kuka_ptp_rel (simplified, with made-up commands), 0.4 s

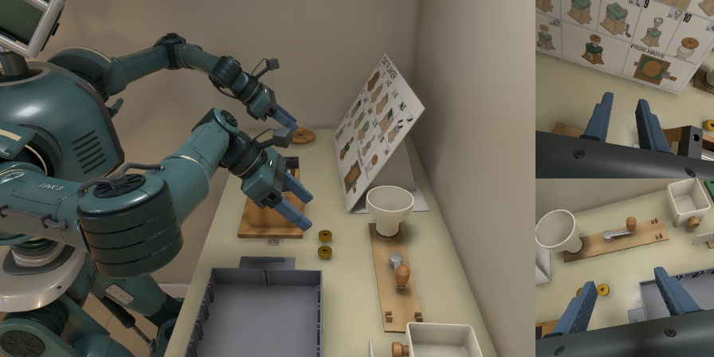R joints 102 40 -102 122 -126 84 97, 500 -150 177, 66 -12 -75, -19 -98 0, 70. L joints 87 60 -88 122 -132 70 68, 527 224 176, 71 -3 -70, -4 -100 1, 29. Torso joints 410. Base. Camera 420 -754 618, 3 85 -52, 99 -8 -8

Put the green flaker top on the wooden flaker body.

R: PTP_REL {A1 -0.73, A2 14.03, A3 -0.54, A4 -3.76, A5 -2.07, A6 -10.14, A7 -14.35}
